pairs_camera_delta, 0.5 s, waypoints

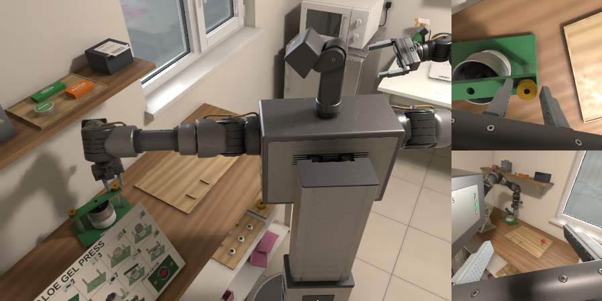R 513 -304 1188, -98 18 13, -11 -89 44, 110. L -446 141 1409, 7 74 67, 92 -31 24, 42. Base. Camera 1156, -7 -74 -66

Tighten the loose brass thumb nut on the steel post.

R: position x=+0 y=+0 z=+0 | L: position x=+0 y=-1 z=+0 rotation rx=-5.2 ry=-51.2 rz=-45.7
